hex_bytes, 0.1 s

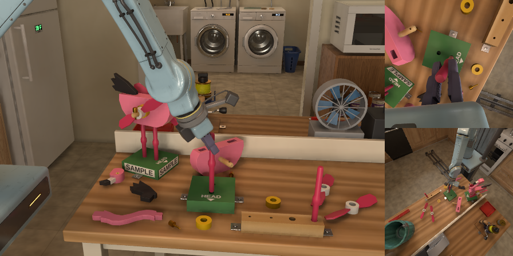R 43 368 808, 46 87 20, 40 0 -92, 11. Base. Camera 518, 0 37 93, 100 1 0

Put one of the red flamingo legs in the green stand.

7F17FE81A800800800FFF800800800
